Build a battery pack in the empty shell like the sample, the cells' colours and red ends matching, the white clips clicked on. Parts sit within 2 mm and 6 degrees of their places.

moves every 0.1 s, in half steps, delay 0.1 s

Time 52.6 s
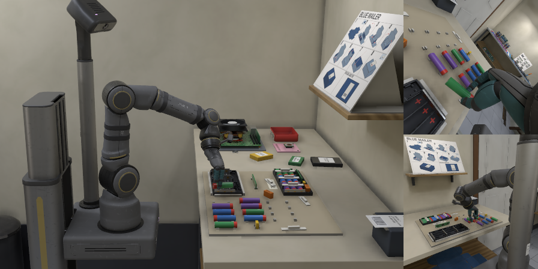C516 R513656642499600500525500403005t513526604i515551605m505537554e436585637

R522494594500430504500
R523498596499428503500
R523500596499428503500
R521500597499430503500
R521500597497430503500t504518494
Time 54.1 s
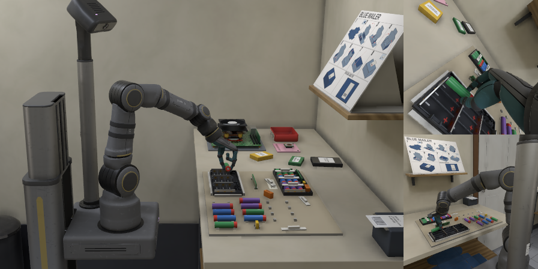C516 R523659692500600490600500503006t514526604i515551605m505538553e441586645

hold
R501502497
R500506496502502499500
R500510496502504499500
R499512496
R499510498500502500500
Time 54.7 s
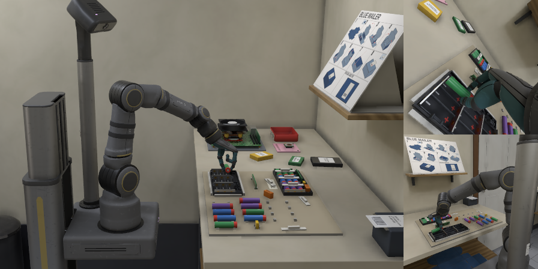C516 R523660691500600491600500502006t514526604i515551605m505538553e441586645

R500508500
R501504502
R501504504
R501504502502500499500
R500508500504500500500
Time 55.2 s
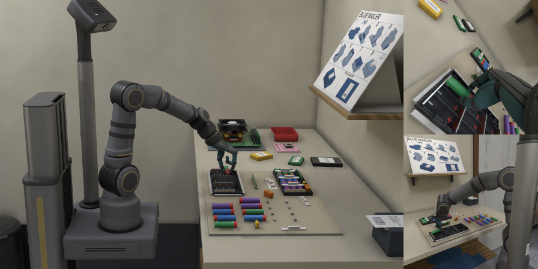C516 R523662692500600491600500502006t514526604i515551605m505538553e441586645

R501510497506500500500
R500510496509500501500
R500506496
R500504496506500500500
hold
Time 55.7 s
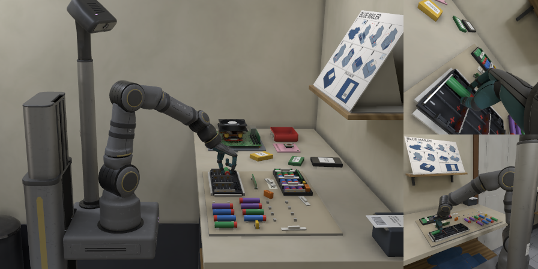C516 R523664692500600496600500502006t514526604i515551605m505538553e441586645

hold
hold
Rt502511497i500490497
Rt500502500i500498500
Rt500499500i500501500
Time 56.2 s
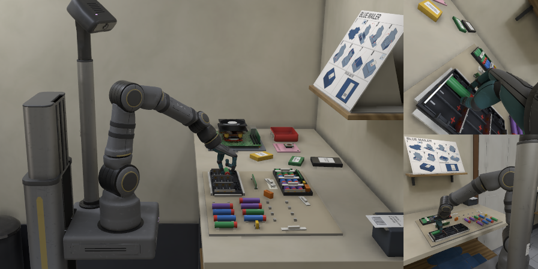C516 R523664692500600497600500502006t514526605i514551605m505538553e441586645

Rt500499500i501502500
Rt500499500i501503500
Rt500498499i500503500
Rt500493499i500508500m500499503
Rt499490500i499511500m500500505
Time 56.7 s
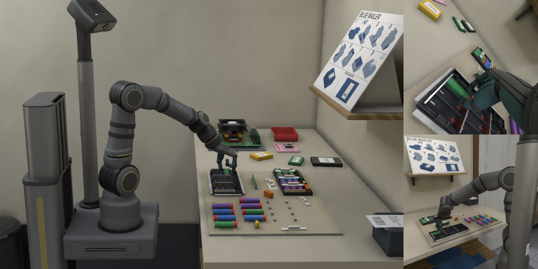C516 R523664692500600497600500502011t514523605i515554605m505538553e441586644

Ri498509500m500500506
Rm500500505
Ri499502500m500500504
Rm500499504
hold
